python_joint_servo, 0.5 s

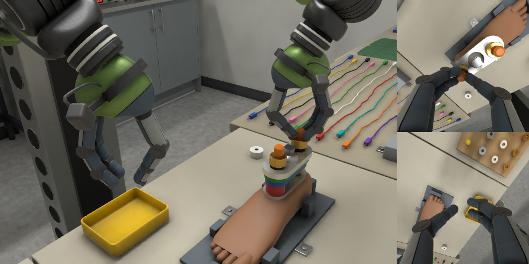R joints 12 3 102 27 -75 136, 529 -269 200, 0 0 -100, -85 -52 0, 17, tips 0 -17 145, 12 16 147, -12 16 147. L joints -14 37 46 31 -102 60, 613 37 159, 5 5 -100, -71 -70 -7, 7, tips 0 12 143, 12 -11 144, -12 -14 147. Torso joints 843. Base. Camera 866 -500 464, -60 65 -47, 75 66 -4
right.servo_j([0.216, 0.048, 1.781, 0.477, -1.312, 2.375])
right.gripper.move(0.017)
right.move_thumb(0.000, -0.017, 0.145)
right.move_index(0.012, 0.016, 0.147)
right.move_middle(-0.012, 0.016, 0.147)
left.servo_j([-0.250, 0.639, 0.809, 0.539, -1.772, 1.051])
left.gripper.move(0.007)
left.move_thumb(0.000, 0.012, 0.143)
left.move_index(0.012, -0.011, 0.144)
left.move_middle(-0.012, -0.014, 0.147)
torso.move(0.843)
base.move(0.000, 0.000, 0.000)

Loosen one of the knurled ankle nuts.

right.servo_j([0.215, 0.050, 1.779, 0.476, -1.312, 2.376])
right.move_thumb(0.000, -0.017, 0.146)
right.move_index(0.012, 0.017, 0.147)
right.move_middle(-0.012, 0.017, 0.147)
left.servo_j([-0.259, 0.401, 1.184, 0.500, -1.175, 2.202])
left.gripper.move(0.000)
left.move_thumb(0.000, 0.007, 0.142)
left.move_index(0.012, -0.010, 0.144)
left.move_middle(-0.012, -0.007, 0.144)
